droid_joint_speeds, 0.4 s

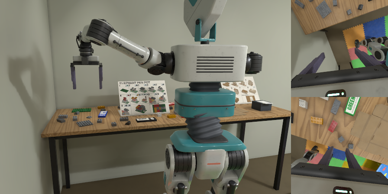R joints 86 27 -92 79 88 -86 32, 533 -144 922, -1 0 -100, 34 -94 0, 52. L joints 53 130 -54 105 114 -89 -18, 186 597 1091, 0 0 -100, 0 -100 0, 128. Torso joints 399. Base. Camera -924 382 1257, 98 -9 -20, -9 -100 1

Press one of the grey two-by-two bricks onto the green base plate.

[-0.24, 0.20, -0.14, -0.26, -0.09, 0.34, -0.72, 0.60, 0.00, 0.00, -0.01, 0.00, 0.00, 0.01, 0.00, 0.00, 0.003, 0.000, 0.000, 0.000]
